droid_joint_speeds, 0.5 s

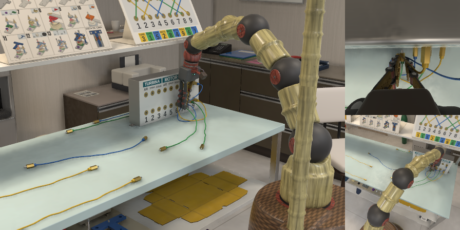R joints 22 32 15 63 5 59 -22, 751 -268 886, 19 0 -98, -4 -100 0, 13. Torso joints 26. Base. Camera -499 1280 1467, 62 -73 -30, -76 -65 0

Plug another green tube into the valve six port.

[-0.01, 0.06, -0.03, -0.07, 0.00, 0.03, 0.01, 1.00, 0.000, 0.000, 0.000, 0.000]
